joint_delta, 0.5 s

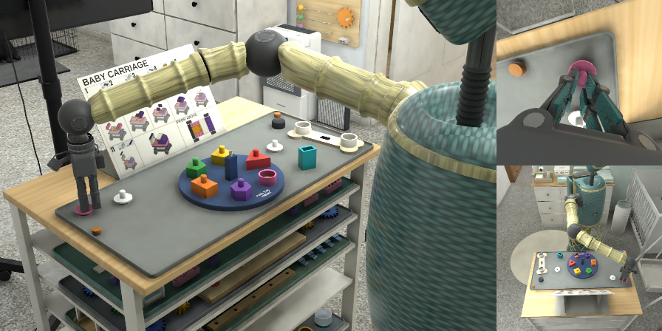R joints 100 20 69 68 107 76 5, 925 -33 39, 0 0 -100, 64 -77 0, 15. Torso joints 542. Base. Camera -17 1060 871, 37 -80 -47, -91 -41 -2

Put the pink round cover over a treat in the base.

R518502506502510518499485 B500500500
